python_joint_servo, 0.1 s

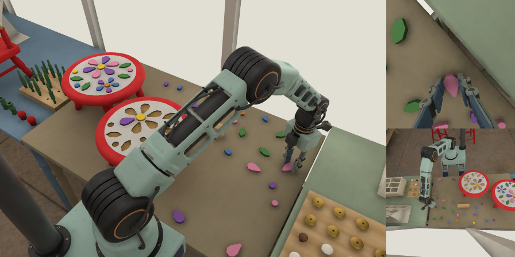R joints 19 60 -2 75 1 46 7, 595 -207 28, 0 -1 -100, -46 -89 1, 30. Torso joints 323. Base. Camera -148 -296 917, 57 38 -73, 55 -83 -1
arm.servo_j([0.332, 1.045, -0.026, 1.302, 0.023, 0.797, 0.119])
arm.gripper.move(0.030)
torso.move(0.323)
base.move(0.000, 0.000, 0.000)

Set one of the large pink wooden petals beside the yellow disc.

arm.servo_j([0.328, 1.024, -0.027, 1.315, 0.023, 0.805, 0.122])
arm.gripper.move(0.000)
